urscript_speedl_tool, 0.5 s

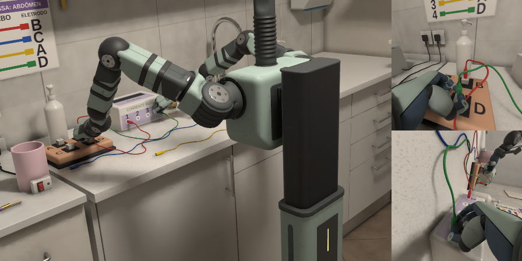R -203 575 1925, -52 69 51, -70 1 -72, 2, tips 12 29 90, 16 48 91, 6 38 53, -9 37 46. L -421 552 1612, 6 66 74, 98 8 -16, 2, tips 18 -28 90, 16 -47 91, 6 -38 53, -8 -36 47. Base. Camera 614, -3 33 94, 100 8 0

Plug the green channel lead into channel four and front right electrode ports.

speedl(in_tool([0.005, 0.002, -0.003, 0.00, 0.00, 0.00]), a=5) # right
rq_move(241) # right
set_thumb([-0.006, -0.035, 0.016]) # right
set_index([-0.007, 0.032, 0.020]) # right
set_middle([0.000, 0.000, 0.000]) # right
set_ring([0.000, 0.000, 0.000]) # right
speedl(in_tool([0.004, -0.002, -0.002, 0.00, 0.00, 0.00]), a=5) # left
rq_move(239) # left
set_thumb([0.001, 0.037, 0.018]) # left
set_index([-0.006, -0.032, 0.020]) # left
set_middle([0.000, 0.000, 0.000]) # left
set_ring([0.000, 0.000, 0.000]) # left
set_base([0.000, 0.000, 0.000])
